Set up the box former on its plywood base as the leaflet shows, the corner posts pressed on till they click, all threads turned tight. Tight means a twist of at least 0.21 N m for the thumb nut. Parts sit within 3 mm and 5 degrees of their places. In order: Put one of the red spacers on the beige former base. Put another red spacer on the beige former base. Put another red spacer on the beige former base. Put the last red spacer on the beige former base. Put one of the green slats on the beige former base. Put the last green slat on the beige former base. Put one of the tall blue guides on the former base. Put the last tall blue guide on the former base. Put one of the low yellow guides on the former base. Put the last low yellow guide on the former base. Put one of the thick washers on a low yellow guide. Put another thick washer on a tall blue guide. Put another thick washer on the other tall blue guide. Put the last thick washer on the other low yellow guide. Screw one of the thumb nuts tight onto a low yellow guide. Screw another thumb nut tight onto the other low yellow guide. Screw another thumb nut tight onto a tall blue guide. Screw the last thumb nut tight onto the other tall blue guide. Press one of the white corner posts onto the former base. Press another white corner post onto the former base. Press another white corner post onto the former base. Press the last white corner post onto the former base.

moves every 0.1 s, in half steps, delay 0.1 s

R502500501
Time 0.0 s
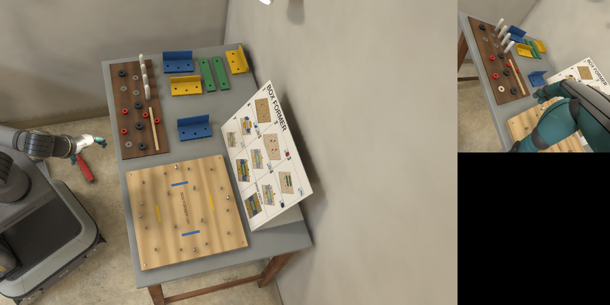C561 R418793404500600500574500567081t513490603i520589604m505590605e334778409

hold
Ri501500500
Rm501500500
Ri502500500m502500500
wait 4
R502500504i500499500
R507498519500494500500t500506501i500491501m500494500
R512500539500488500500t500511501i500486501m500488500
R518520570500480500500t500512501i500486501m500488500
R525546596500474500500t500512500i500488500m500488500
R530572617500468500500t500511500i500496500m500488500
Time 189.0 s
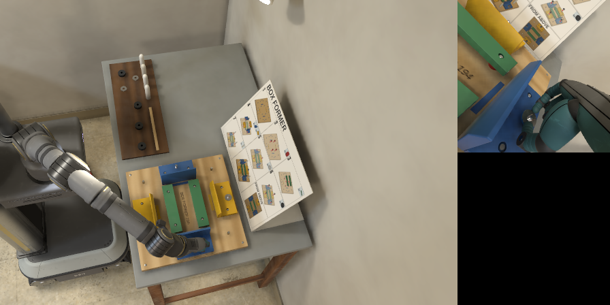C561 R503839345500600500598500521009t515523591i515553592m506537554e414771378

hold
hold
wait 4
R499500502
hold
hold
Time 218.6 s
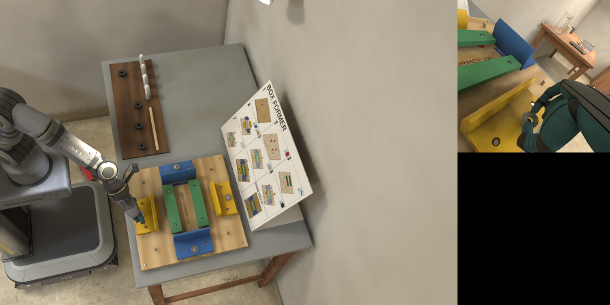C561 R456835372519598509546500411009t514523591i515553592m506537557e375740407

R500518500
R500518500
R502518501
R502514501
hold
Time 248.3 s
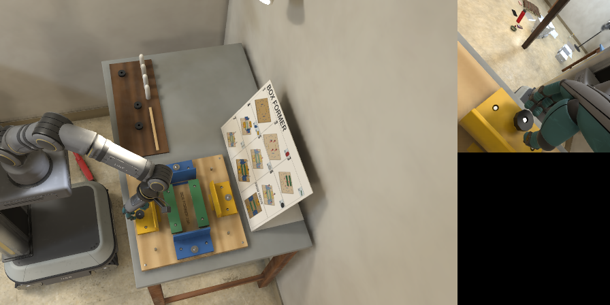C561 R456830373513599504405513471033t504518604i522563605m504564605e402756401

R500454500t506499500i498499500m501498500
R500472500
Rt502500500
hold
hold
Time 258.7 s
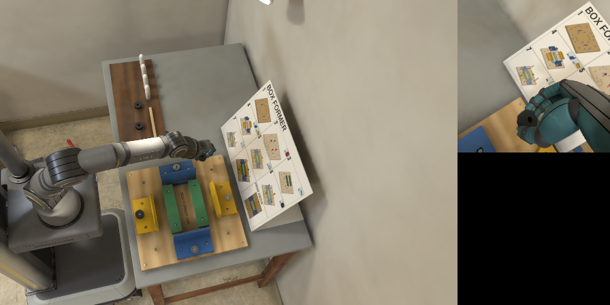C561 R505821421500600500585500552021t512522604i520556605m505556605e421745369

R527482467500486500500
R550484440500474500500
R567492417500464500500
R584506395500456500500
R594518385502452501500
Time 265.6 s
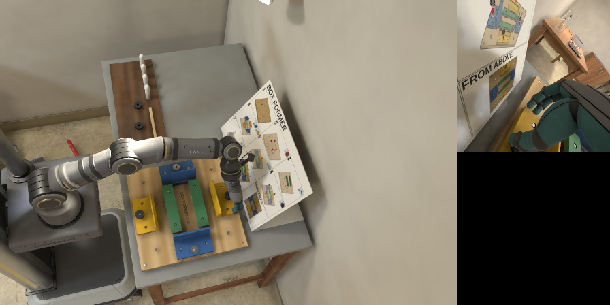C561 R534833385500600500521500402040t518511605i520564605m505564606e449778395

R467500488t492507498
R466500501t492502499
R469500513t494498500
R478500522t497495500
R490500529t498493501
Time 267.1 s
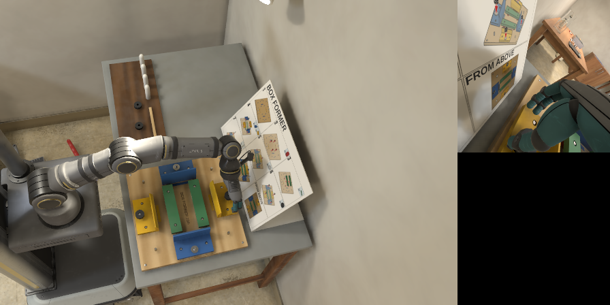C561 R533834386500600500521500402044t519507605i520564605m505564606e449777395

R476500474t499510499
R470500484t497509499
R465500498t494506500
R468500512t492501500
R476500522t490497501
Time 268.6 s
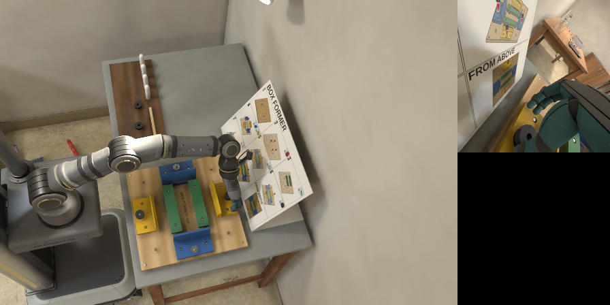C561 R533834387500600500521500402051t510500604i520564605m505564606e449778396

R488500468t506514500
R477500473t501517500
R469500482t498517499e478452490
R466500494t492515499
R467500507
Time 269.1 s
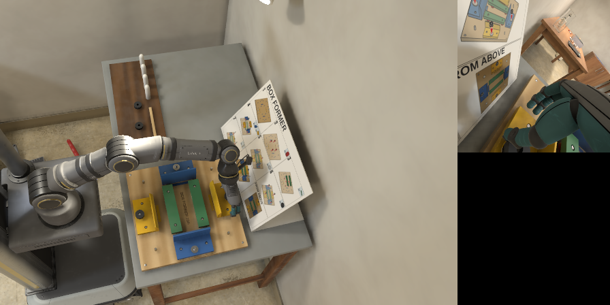C561 R531834382500600500520500402036t527516604i520564605m505564606e446771394

R474502521t488503500
R487502530t489497501
R499502533t490493501
R514502533t492489502
R525504527t496485503
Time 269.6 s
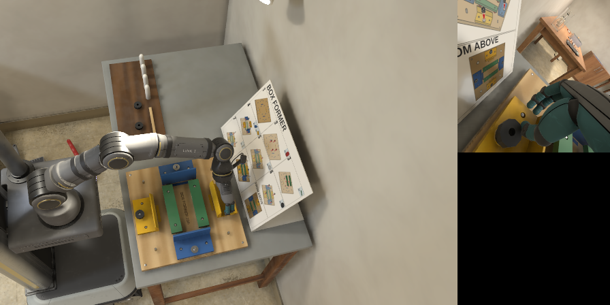C561 R527834385500600499520500402023t509529601i520564605m505564606e445770395

R534504518t501482503
R534504506t505481503
R534504496t513482503
R527502485t521487503
R517502471t523498503
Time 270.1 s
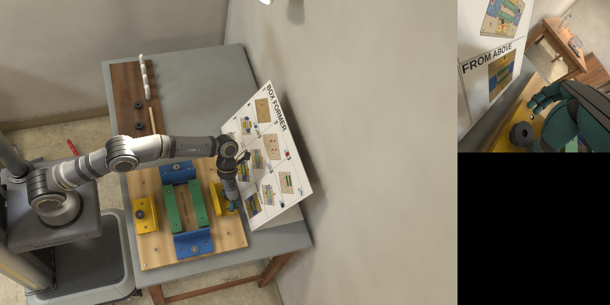C561 R532834388499600500522500402047t498504602i520564605m505564606e448777396

R503500463t518507501
R489500466t511511500
R477500473t505514500
R470500484t499515500
R466500497t495513500
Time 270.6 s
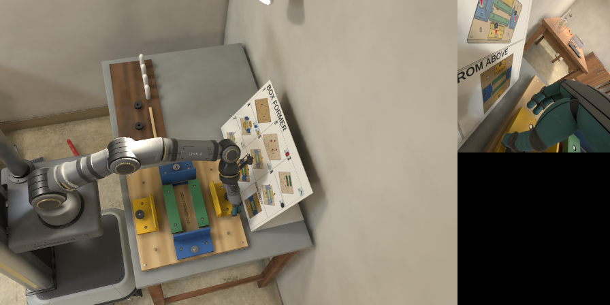C561 R532834383500600500521500402044t527507604i520564605m505564606e447773394

R466500508t491510500
R474502521t487504501
R484502530t488497502
R498504535t488491502
R512504537t488486503
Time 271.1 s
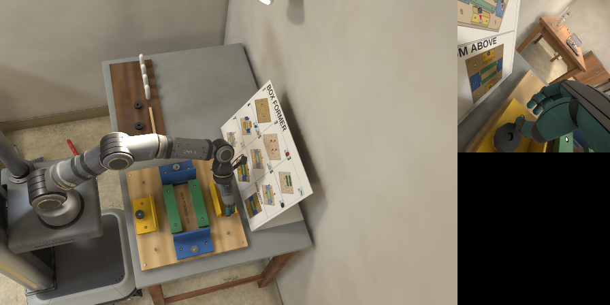C561 R527834384500600500520500402021t519531602i520564605m505564606e444769395

R517504540502488501500t490480503
R510502546502470501500t494475504
R504502544502438501500t500471504
R502502537503404499500t505468504
R502504518503378502500t509476501
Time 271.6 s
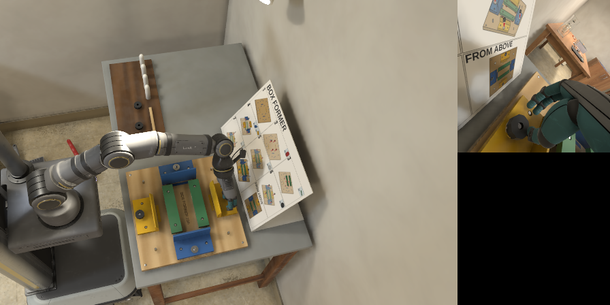C561 R529834391499600500537500407037t504515604i520564605m505564606e442766396

R498498503507362504500t507500500
R497498501509354511500t505510500
R500498500509352516500t503513501
R504498498506352516500t501508500
R504496498504352512500e517526362
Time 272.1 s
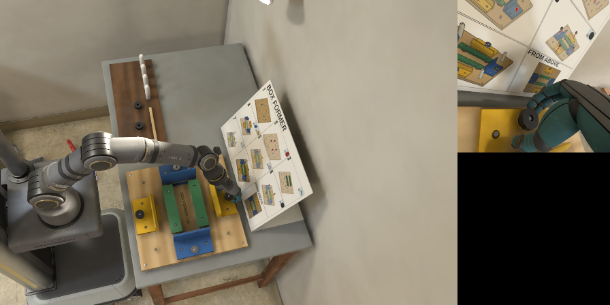C561 R528835392492600502592508461040t512511605i520564605m505564606e436756385

R505492496503376507500
R506488494504416501500
hold
hold
hold
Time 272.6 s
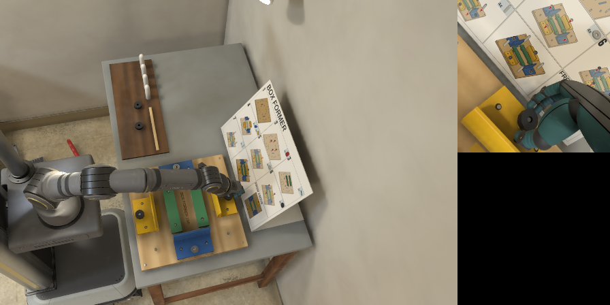C561 R529834392488599495594513532037t513515604i520564605m505564606e438760366

hold
R500500500
R499502502501476498500
R497502501503436495500
R498500499507396490500
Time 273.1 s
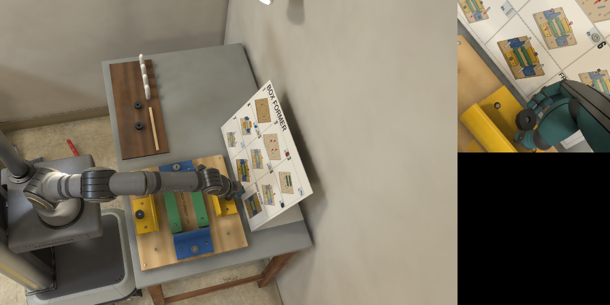C561 R529834392488599496592512536037t513515604i520564605m505564606e438760364

R498498496513370487500
R501496496516366487500
R502496494516376491500
R502498494513390494500
R501502496508412498500
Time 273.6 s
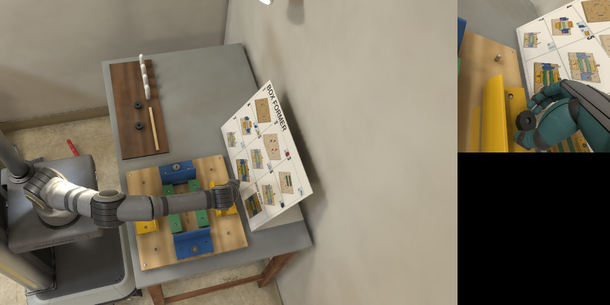C561 R529833392499600497537503593037t513515604i520564605m505564606e447780355

R497504498506442499500
hold
R497502501500488500500
hold
R500500500
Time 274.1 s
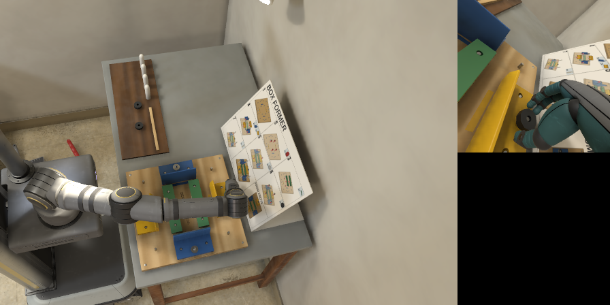C561 R529834392500600500505500600037t513515604i520564605m505564606e453789363

hold
Rt500504500i500495500m501494500
R500498500500502500500
R500500500500504500500t500504500i500495500m500494500
R500500500500508500500t500504500i500495500m500494500
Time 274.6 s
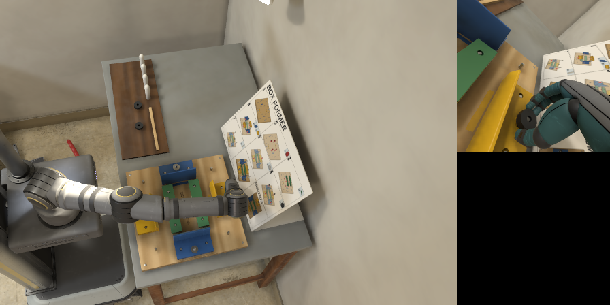C561 R529834392500600500505500600029t513518604i520560605m506559606e453789363

R500500500500518500500t500504500i500495500m500494500
R500498500498536499500t500504500i500499500m500499499
R501498498494566501500i500498499m500496498
R500500500491604503500t501514496i499493498m499491496e438398449
R500500500487636508500t502524492i498487496m499486495
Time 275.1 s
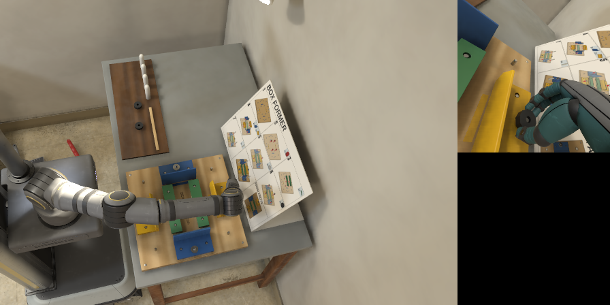C561 R529834392499600498526502596024t513520605i520557605m506557606e449783357

R499502502485656512500t503528489i498485496m499485494
R500502500489666512500
R499500497493670507500m500485494
R498500496499670497500t505528489
R495498497499668487500
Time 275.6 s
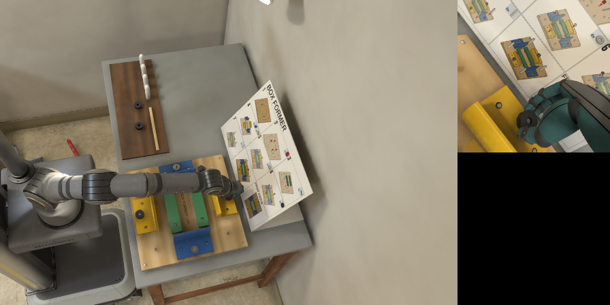C561 R529834392487599497598513518021t510522604i521554605m506556605e438758370

R494498498496666481500e482482642
R496498499492666480500
R497498501488666482500
R499496502488662489500t510526490i496486495m498483494
R499496502489652495500
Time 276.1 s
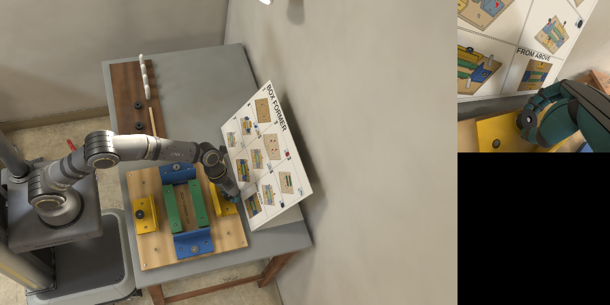C561 R529834392498600503562503422019t505524603i521554605m507556605e439761393

R499496502494628498500t515526490
R498496503496600499500
R496496502497576501500t520527489m497484492
R495498504499550502500
R495498504499530502500t523527489m497483492
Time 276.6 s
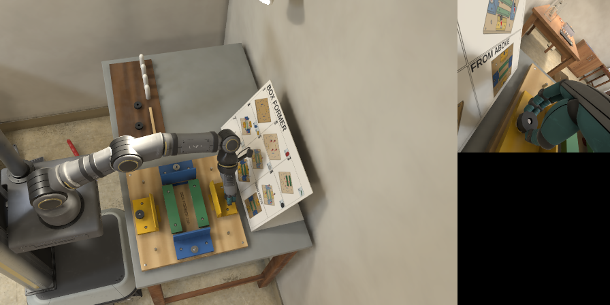C561 R530834392500600500501500400017t501524602i520553605m507556606e450784398

hold
hold
hold
hold
hold
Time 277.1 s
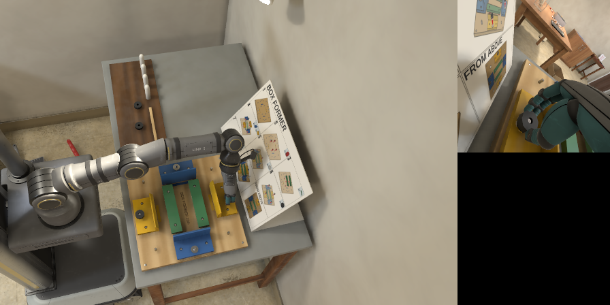C561 R529834392500600499496499400017t501525602i520553605m506556606e452791398

R496496502t515521493i498491497m498486494
R496494502t507507499i499497499m499495498
Rt500499500i500501500m500501500
R493494503t501498500i500502500
R493492503t502498500i500502500m500501500
R494486501t502497500i500502499m500501499
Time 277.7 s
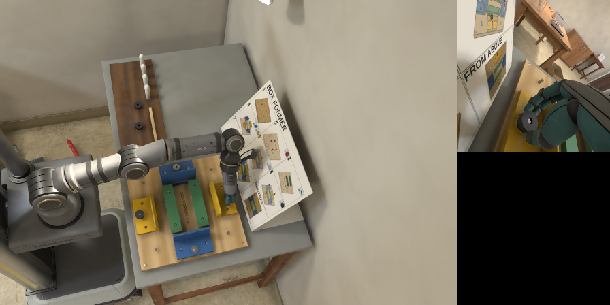C561 R529834392500600499495499400021t500523602i521555605m506559606e452791397

R496466502t503494501i499505500m500504499e502516497
R495448504t506489502i500511500m499510499
R489446509500494500500t508485502i499517500m499515499e486450507
R478456519500488500500t508488501i499512500m499510500e463400519
R469466525500482500500i499506500e447376525
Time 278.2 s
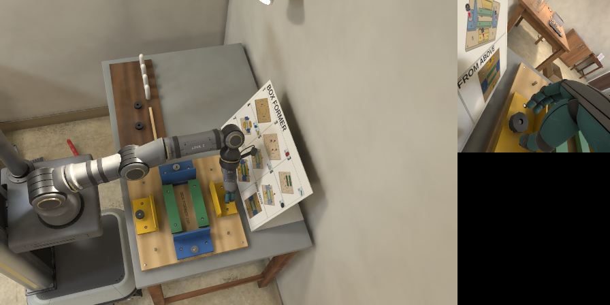C561 R528827393500600500496500400047t508511604i521570605m506571605e451786398

R462472528500480500500t503497500
R458476530502480501500t502499500
R446478541502472501500
R430480554502464501500
R414482568500456500500
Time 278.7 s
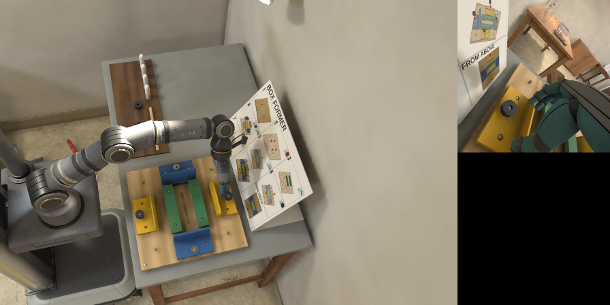C561 R522823398500600500508500400055t512506604i520573605m505573605e442770401

R405484574500450500500
R399488579500446500500
R396492584499444502500
R387494590501440503500
R381496596501436503500
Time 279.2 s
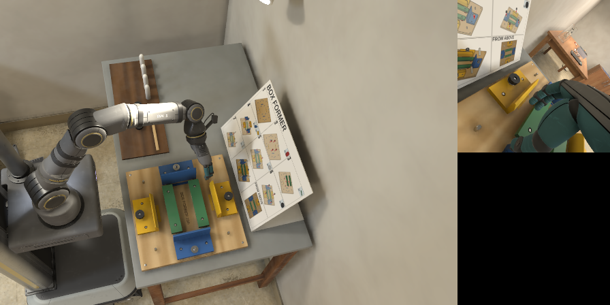C561 R503819414501600500543500410055t512506604i520573605m505573605e420749402

R374496601501432503500
R369498605499430502500
R368500607499430502500
R368504607500428500500
R368508607502428501500
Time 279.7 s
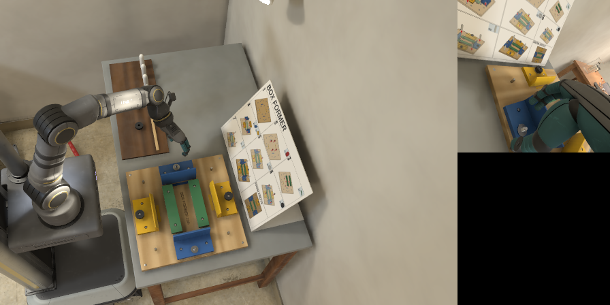C561 R479819434500600500578499437055t512506604i520573605m505573605e405742396

R369510605502428501500
R373514603501432503500
R378520599499434502500
R396536584499444502500
R416548569502454501500
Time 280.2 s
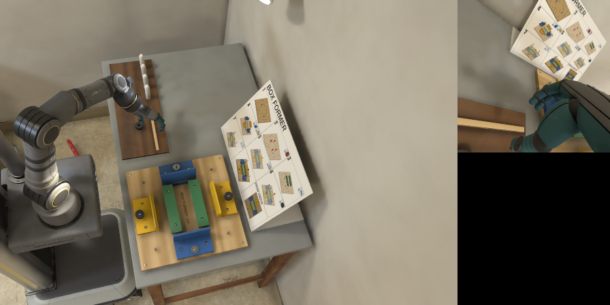C561 R457821452500600500596500474055t512506604i520573605m505573605e399740393

R444560544502470501500
R470562523
R487548508
hold
hold
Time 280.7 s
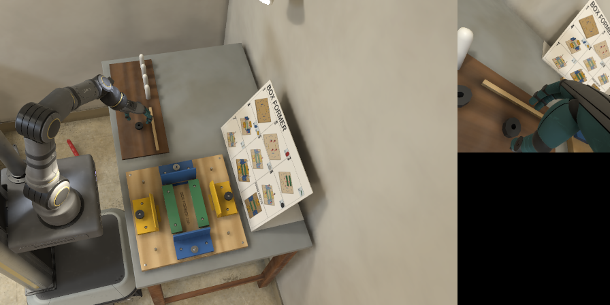C561 R446831461500600500600500494055t512506604i520573605m505573605e399741398

R501504498
hold
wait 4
R504500498
hold
hold
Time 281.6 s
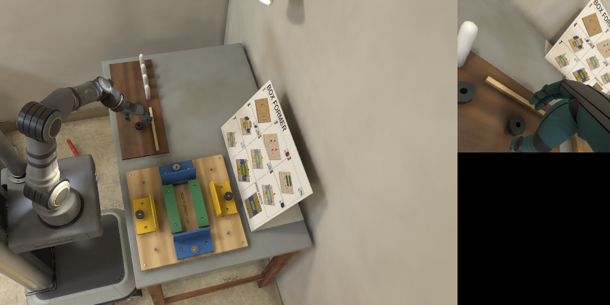C561 R446833461500600500600500495055t512506604i520573605m505573605e399741398

hold
hold
R499516497t500506500i500494500m500495500
R499530497t500512500i500489500m500489500
R499542497t500513500i500488500m500488500
R501542498t500511500i500488500m500488500
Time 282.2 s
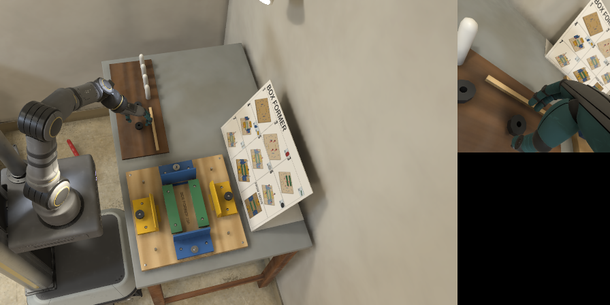C561 R446835461500600500600500495045t512510604i520568605m505569606e400742399

R501530498t501500500i500499500m500499500
Rt501506499i500497500m500496499
Rt500502500i500497500m500496500
Rt500503500
Rt499500500i500499500m500499500
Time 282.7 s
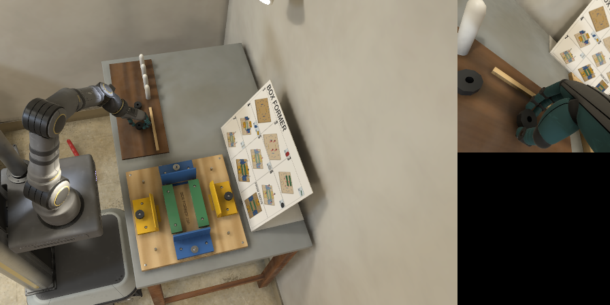C561 R446840461500600500600500495025t513520604i520558605m505558606e401743402

Rt501507498i500498499m500498498
Rt501514496i499495498m500495497
Rt502516496i499493498m500494497
Rt501516496i499492498m500492498
hold
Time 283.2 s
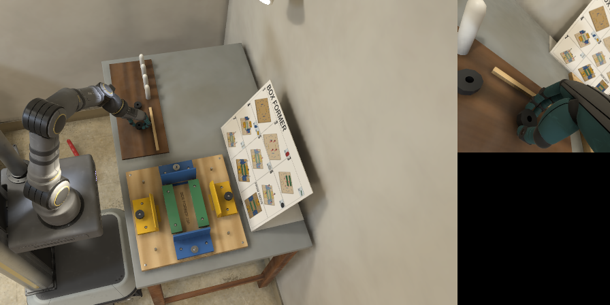C561 R446840461500600500600500495022t513522604i520557605m505557604e401743402

R501496498i499491498
R501476498
R504452493
R523430472500502500500
R545422443500508500500
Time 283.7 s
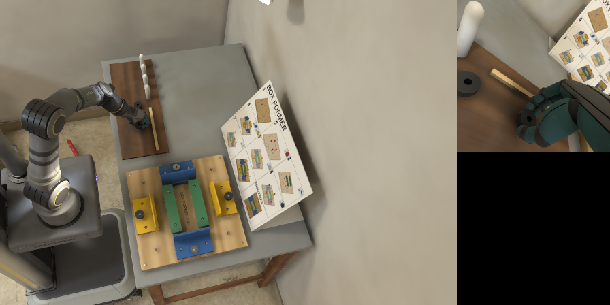C561 R446837461500600500600500495022t513522604i520557605m506557605e400741399

R568428413500512500500
R583438390500516500500
R593448375500518500500t502517495m499492497
R597456365500520500500
R595464361500520500500
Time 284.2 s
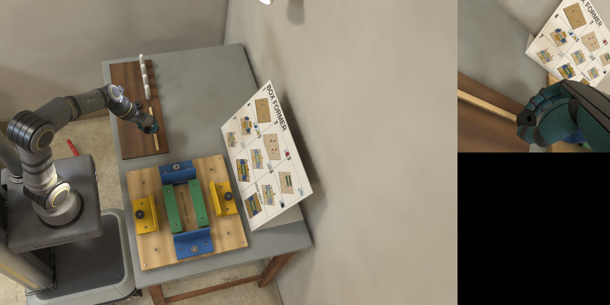C561 R459824443500600500599500486022t513522604i520557605m505557605e395738386

R593470358500520500500
R590474355497520501500
R586476353497520501500
R583478351498520499500
R578480348500520500500
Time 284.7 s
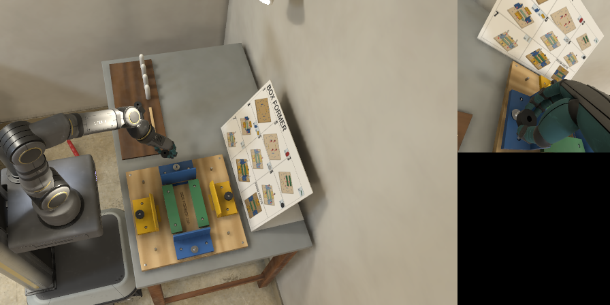C561 R476819417499600500596501474022t513522604i520557605m505557605e393738379

R573482344500520500500
R570484342498520499500
R563488340498520499500
R560492338498520499500
R556496338498520499500
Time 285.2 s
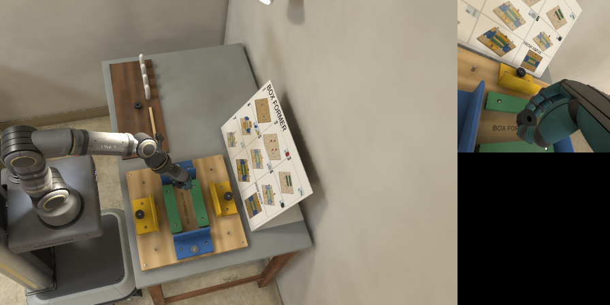C561 R489816390499600500593501462022t513522604i520557605m505557605e394738378

R554500336498520499500
R551506337498520499500
R547516339498520499500
R539534362498516499500
R529554392499514497500
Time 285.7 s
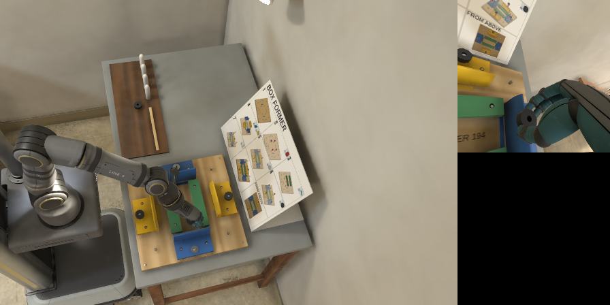C561 R499817357499600500586501450022t513522604i520557605m505557605e406739380

R518564433
R510566463
R504548486
R502528494500500500500
hold
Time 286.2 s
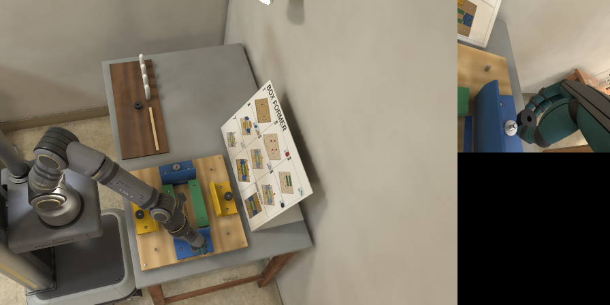C561 R502827346500600500584500446022t513522604i520557605m505557605e414742380

R500504500
hold
hold
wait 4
R499508502
R499514502
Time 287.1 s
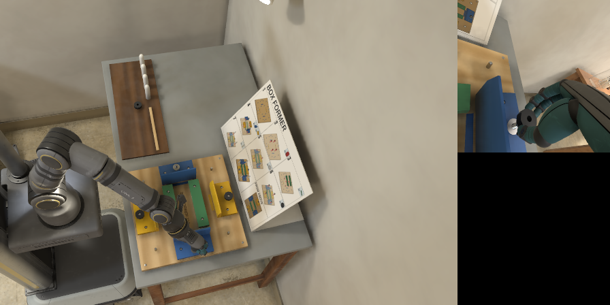C561 R502828346500600500584500446022t513522604i520557605m505557605e415742380

R499518502
R500516500
R500516500
R500514500
R500512500
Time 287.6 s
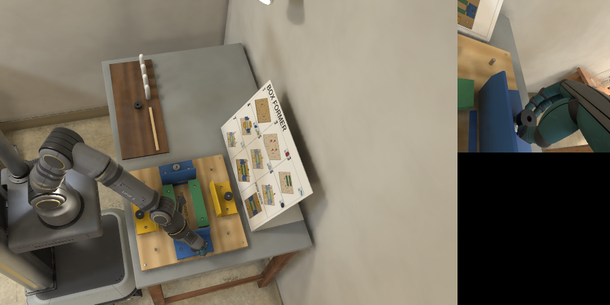C561 R502831346500600500584500446022t513522604i520557605m505557605e416743381

R500510500
hold
hold
R502502501
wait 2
R502500501502502504500t501512496i499493498m500494498
R502500501504506508500t500504499i500498499m500498499
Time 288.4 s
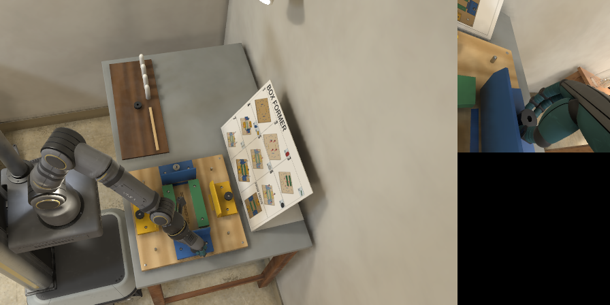C561 R502833346500600500584500446022t513522604i520557605m505557605e417743381

R503500499506522509500t500499500i500501500m500501500
R503500499506534509500t500499500i500501500m500501500
R503500499506532506500t501498500i500502500m500502500
R500500500502522504500t501498500i500503500m500502500
Rt501497500i500503500m500503500
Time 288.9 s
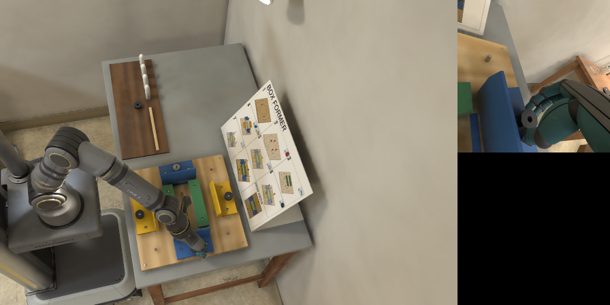C561 R502833346495600504575506434027t513520604i520559605m505559605e420745383

Rt500498500
hold
R501500498t500499500
Rt500502500i500498500m501498500
Rt500504500i500496500m501495500
R501500498502502501500i500496500
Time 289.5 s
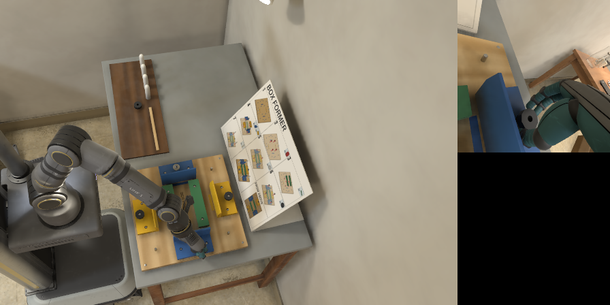C561 R502833346495600504573506432031t513518604i520561605m505562605e420745384

R500500500502506501500i500496500m500495500
R500500500502512501500t499498500i500496500m500501500
R500500500503530502500t500503500i499499500m499498499
R501500498507550504500t501514497i499494498m499492497
R501500498508582506500t502524492i498489496m499487495
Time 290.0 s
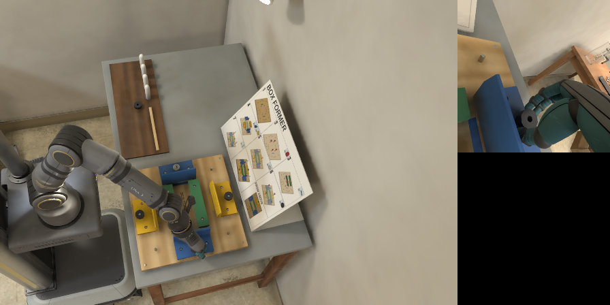C561 R502833346495600505569508428026t513520604i521557605m506559605e421745384

R499500497508608506500t502523492i498488496e556544557
R498500499502628501500t501516495i498492498m500491497
R499498502493638500500
R498498503484640502500t501519494i499491498m500490497
R499498504481642504500t501522492i499489497m500489496
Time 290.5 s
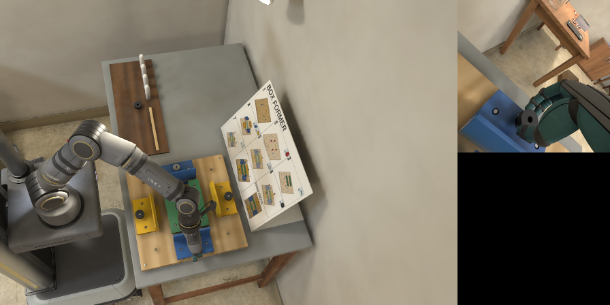C561 R502833346500599511501511401021t513523604i520556605m505557605e434756396

R499500504483640508500t502524490i498488496m499487495
R501500503487642508500
R501500503493640507500t503526490i498486496m499484494
R499500502497634505500
R498500503499598504500
